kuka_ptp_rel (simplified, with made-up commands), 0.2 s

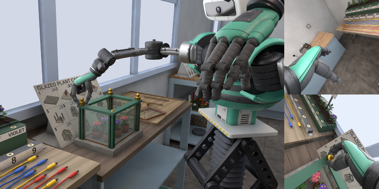R joints 88 55 -90 99 58 -64 56, 570 -226 210, 0 0 -100, 100 -7 0, 17, tips 15 30 124, 24 62 125, 6 63 125, -10 41 57, -22 40 52. L joints 67 122 -35 120 99 -80 32, 299 484 450, 0 1 -100, -91 -42 0, 96, tips 15 12 123, 21 -106 124, 4 -106 125, -13 -107 122, -28 -104 102. Torso joints 368. Base. Camera 528 887 550, -19 -95 -26, -98 18 5

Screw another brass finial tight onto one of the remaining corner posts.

R: PTP_REL {A1 -0.60, A2 -6.64, A3 0.75, A4 -2.87, A5 -5.07, A6 -15.78, A7 22.67}
R: GRIP(2.5)
